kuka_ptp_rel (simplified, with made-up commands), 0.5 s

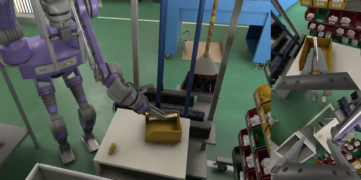R joints -16 24 81 -2 82 16, 524 -28 375, 0 0 -100, 0 100 0, 80. L joints -6 58 119 -48 74 -94, 666 268 98, 25 68 -69, 93 -35 -1, 13. Torso joints 276. Camera 1203 -167 751, -69 40 -60, 51 86 -2

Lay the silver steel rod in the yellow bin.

R: PTP_REL {A1 0.03, A2 0.08, A3 -0.02, A4 0.01, A5 0.02, A6 -0.02}
L: PTP_REL {A1 0.10, A2 2.34, A3 1.76, A4 0.03, A5 -0.07, A6 -0.09}
L: GRIP(0.0)
